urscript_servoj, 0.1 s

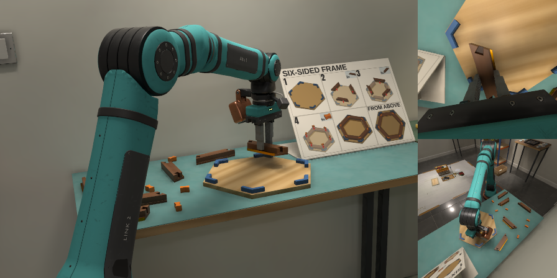R joints 35 20 83 0 77 -76, 713 -457 73, 0 1 -100, -65 76 1, 29. Camera -580 -197 455, 96 -7 -26, -9 -99 -6
servoj([0.6131, 0.3555, 1.4445, 0.0078, 1.3407, -1.3178])
rq_move(188)

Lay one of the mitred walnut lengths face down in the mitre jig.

servoj([0.6520, 0.4080, 1.3804, 0.0054, 1.3474, -1.3977])
rq_move(252)
